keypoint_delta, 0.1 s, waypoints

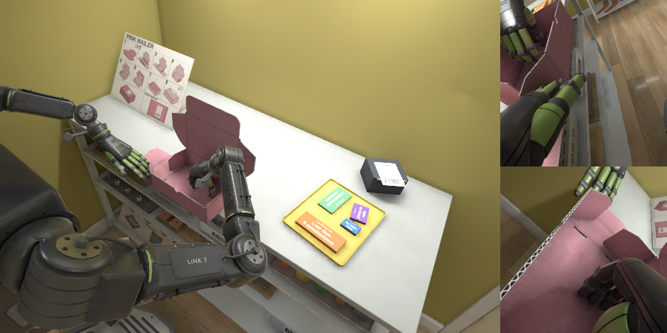R -107 727 683, 5 100 8, -82 -1 58, 53, tips 15 13 125, 21 81 126, 4 81 125, -13 80 121, -27 83 110. L -399 739 747, 0 99 -14, -95 4 32, 30, tips 57 -103 74, 27 -144 97, 4 -153 102, -17 -144 97, -40 -123 85. Base. Camera 1565, 4 67 74, 100 -7 0

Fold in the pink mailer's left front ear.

R501512498502501497495501502t500501500i501506500m500500500r500500500l500500500 L525493510485497503491501495t497499500i500500500m500500500r499500501l500501501 B500500500
